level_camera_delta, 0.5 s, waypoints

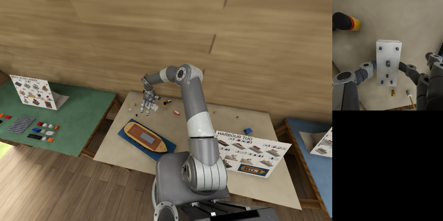R -137 851 655, -2 100 -3, -50 -3 -87, 47, tips 0 -36 175, 30 98 175, 0 34 178, -30 97 176. Base. Camera 927, 0 82 57, 100 0 0

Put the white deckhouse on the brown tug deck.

R500491494500501500485t500519495i500498501m500472491r500498500 B500500500
